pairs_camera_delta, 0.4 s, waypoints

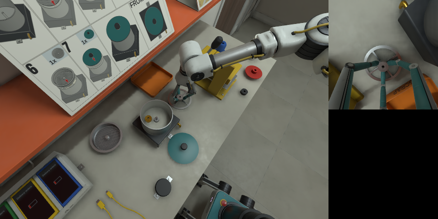R 83 -67 825, -4 45 89, -95 -28 10, 28, tips 0 -21 199, 18 10 199, -18 10 199. Camera 725, 5 -45 -89

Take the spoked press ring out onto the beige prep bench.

position x=+0 y=+0 z=-1 grip=+7 thumb thumb_x=+0 thumb_y=-4 thumb_z=+0 index index_x=+4 index_y=+3 index_z=+0 middle middle_x=-4 middle_y=+2 middle_z=+0
